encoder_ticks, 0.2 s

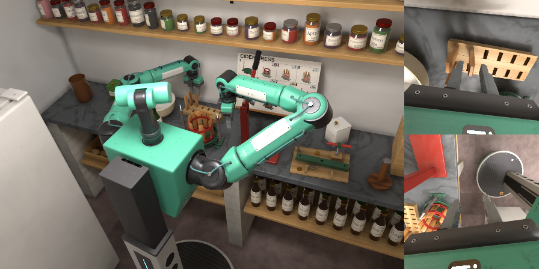R joints 132 43 -102 128 -56 85 -27, 381 -144 360, -1 0 -100, -95 -31 1, 42. L joints 87 32 -92 58 89 -85 27, 765 297 128, 1 0 -100, 1 -100 0, 31. Torso joints 708. Base. Camera -611 -712 1341, 60 44 -67, 50 -86 -11
3545,2533,887,3510,1415,3020,1742,42,3038,2410,999,2713,3065,1080,2359,31,708,0,0,2048

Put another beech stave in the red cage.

3545,2534,887,3510,1414,3020,1742,42,3037,2408,999,2710,3064,1081,2358,31,708,0,0,2048
